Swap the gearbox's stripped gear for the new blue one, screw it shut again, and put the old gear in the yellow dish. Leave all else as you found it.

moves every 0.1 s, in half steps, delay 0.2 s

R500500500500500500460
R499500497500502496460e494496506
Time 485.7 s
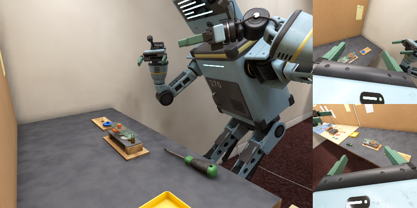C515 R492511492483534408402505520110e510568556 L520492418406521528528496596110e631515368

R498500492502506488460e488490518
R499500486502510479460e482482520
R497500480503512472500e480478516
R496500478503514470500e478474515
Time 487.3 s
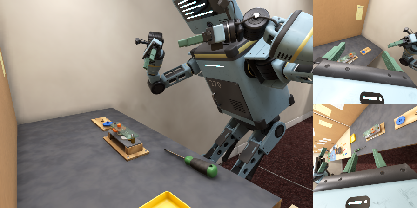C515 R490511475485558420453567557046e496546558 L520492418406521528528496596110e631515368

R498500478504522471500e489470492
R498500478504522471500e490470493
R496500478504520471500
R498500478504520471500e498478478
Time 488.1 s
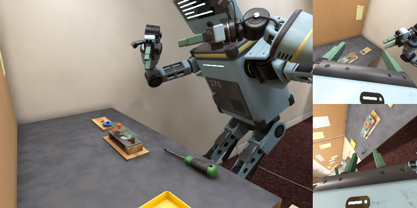C515 R489511466490569428504573569046e493534553 L520492418406521528528496596110e632515368

hold
hold
hold
B503502501
B510507503
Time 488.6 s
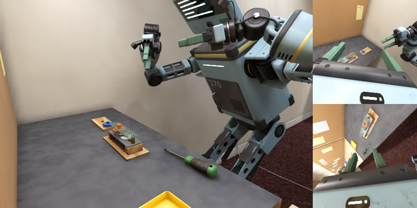C515 R488511465490569429510572569046e493534551 L520492418406521528528496596110e632515368

B520514505
R497504494 B529521508
B537526510
B543530512
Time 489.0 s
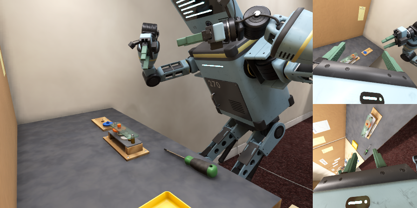C515 R485510458491569428509572569046e490534546 L517492412406521527527496596110e630515364

B546533513
B547534513
B545533513
B542530512
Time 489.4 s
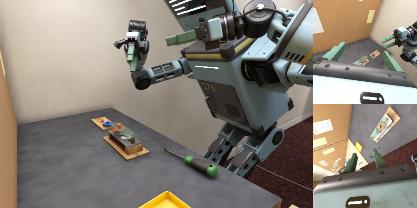C515 R472511430494570428506572569046e472534517 L506492385405521523523496597110e621515341

B537526511
B530521509
B521515506
B511508503
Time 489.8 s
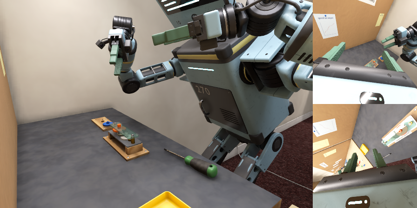C515 R464511408497570428504572570046e461534495 L499492364404521520519496598110e615515324

hold
hold
hold
hold
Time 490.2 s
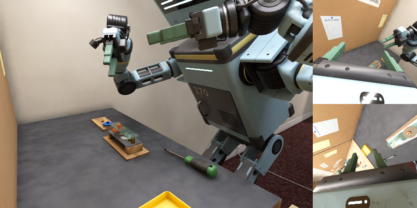C515 R463511405497569428503572569046e459534491 L498492361404521519519496598110e614515322

hold
hold
hold
hold
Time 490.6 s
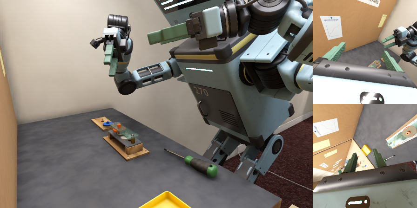C515 R463511405497569428503572569046e459534491 L498492361404521519519496598110e614515322

hold
L498496499501500503500
L496488499503500507500
L493482500505498511500
L493476500506498513500
L493472503506500516500e498502499
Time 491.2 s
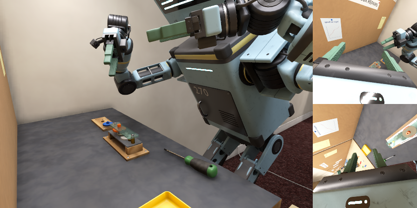C515 R463511405497569428503572569046e459534491 L497490361403516519518495598110e613515322

L492466504507502519500e498498499
L494460506507502522500
L496456509510504525500
L498454513508508527500e494506498
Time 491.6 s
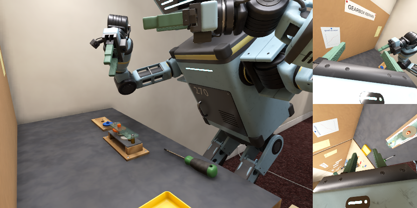C515 R463511405497569428503572569046e459534491 L496482361402501520520493598110e612516321

L504450519507510529500e494504498
L510450525507514529500e491504499
L514454533507520529500e489510498
L520456539505524529500e489508498
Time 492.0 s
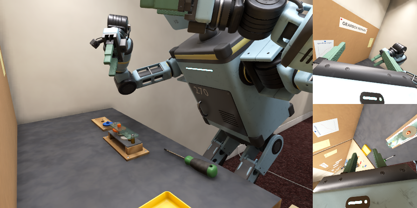C515 R463511405497569428503572569046e459534491 L497472366406479527529492595110e611517321

L526464548501528527500e487508498
L532472557498532525500e485512497
L536484562496536521500e484512499
L541496565491538518500e487508498
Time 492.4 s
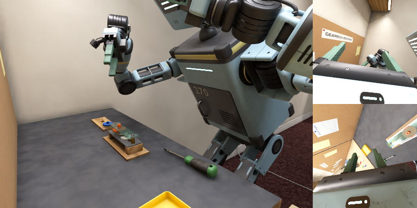C515 R463511405497569428503572569046e459534491 L502464376420461545549499587110e608519320

L546512571485542512500e487510498
L545528570481542507500e485510497
L544544568476542501500e485508497
L545558563470540495500e484508499
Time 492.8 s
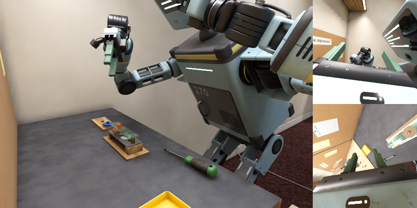C515 R463511405497569428503572569046e459534491 L511466391441460570572512568110e605521320

L540572555466536490500e484508499
L536586548462532485500e484506499
L529596536458526480500e487506498
L523602523456520476500e483506501
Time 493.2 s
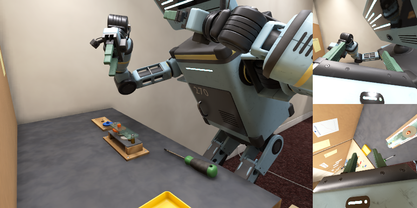C515 R463511405497569428503572569046e459534491 L520481404462484591589520541110e602523320

L518606512454516472500e485506497
L513608499452508471500e484504499
L506606484451502472500e487506498
L500600474452496471500e484506499
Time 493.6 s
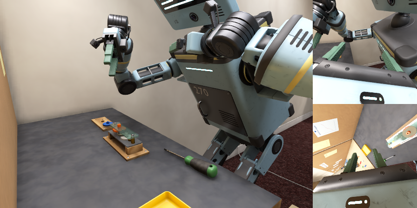C515 R463511405497569428503572569046e459534491 L524502408473517595596513525110e599524319

L497594465454490472500e483506501
L494588458454486475500e487508498
L493578452458484477500e486504500
L493568450459480478500e486502500
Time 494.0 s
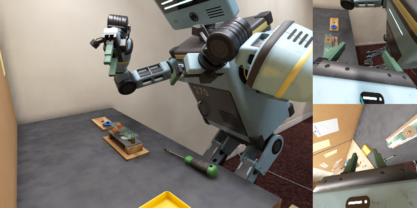C515 R463511405497569428503572569046e459534491 L524526400477558578596499529110e595526319

L491558448463478480500e489502498
L491548448467478485500e487502501
L492540451470478487500e490504501
L494532455473478490500e490502501
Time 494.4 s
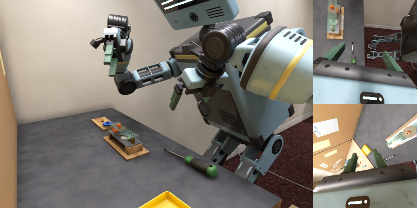C515 R463511405497569428503572569046e459534491 L522540389477580555589495544110e593527319

L493524460477480492500e494502498
L494518465480482494500e493502500
L495514471484486494500
L497512479489490495500
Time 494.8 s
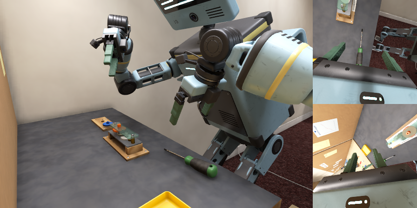C515 R463511405497569428503572569046e459534491 L520545379476590536581498559110e591527319

L497508486492492497500
L499502494
L501500498
hold
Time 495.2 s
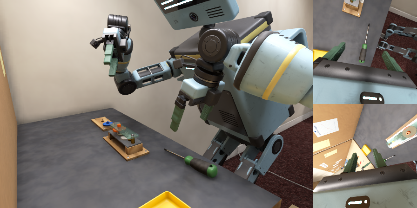C515 R463511405497569428503572569046e459534491 L520547376476593529577500563110e591527319

hold
L501522503500500500460
L501544506500500500460
L503556507500500500460
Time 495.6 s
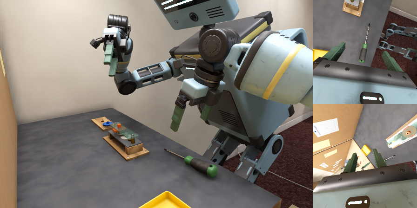C515 R463511405497569428503572569046e459534491 L520549376476593529577500563103e591528320

L504562505500500500467
L504564505
L503562507
L501560506
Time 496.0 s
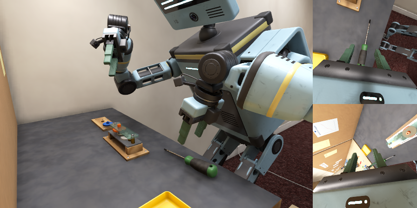C515 R463511405497569428503572569046e459534491 L521563378477593529577500563056e596532320

L502558504
L501550503
L500538500
L500522500
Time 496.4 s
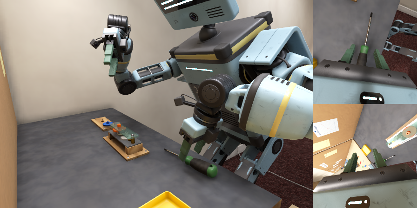C515 R463511405497569428503572569046e459534491 L521575379477593529577500563056e598535322

hold
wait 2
L500502500
L500506500
L500508500
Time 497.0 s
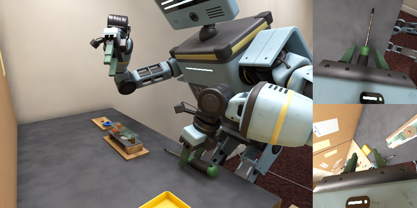C515 R463511405497569428503572569046e459534491 L521578379477593529577500563056e599536322

L500510500
L500510500
L500500500
hold
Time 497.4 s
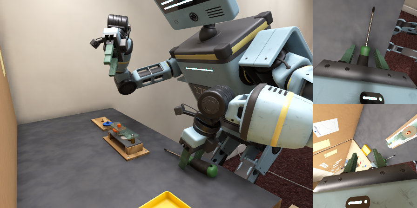C515 R463511405497569428503572569046e459534491 L521580378476593529577500563056e599537322

hold
hold
hold
hold
L500500500500500500460
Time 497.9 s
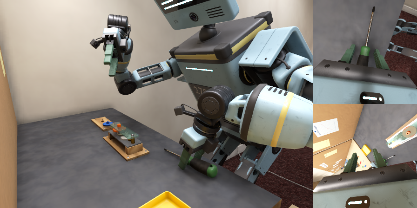C515 R463511405497569428503572569046e459534491 L521580378476593529577500563056e599537322

L502500501500500500460
L502500501500500500460
L500500500502500501461
hold
hold
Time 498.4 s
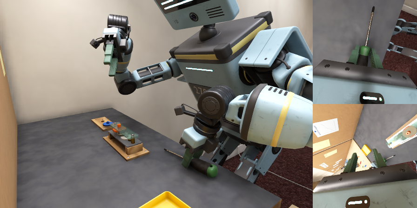C515 R463511405497569428503572569046e459534491 L521580379476593529577500563027e600536322

hold
L500482500
L500458500
L494436501499494497500
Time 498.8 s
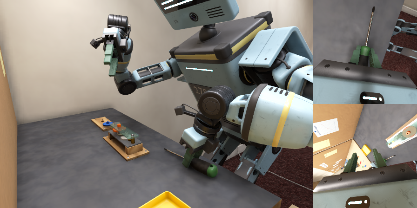C515 R463511405497569428503572569046e459534491 L521579379476593529577500563026e600536322

L487422501502486494500
L480426501504478491500
L474442502506472487500
L469456503507468486500
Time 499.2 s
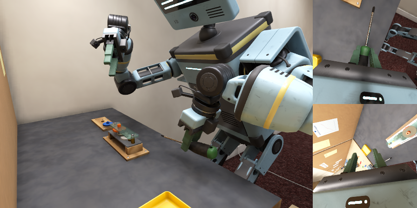C515 R463511405497569428503572569046e459534491 L519563379477593528571496571026e592534321

L466466504507466486500
L469476503506464487500
L471480505506464487500
L469482503507466486500
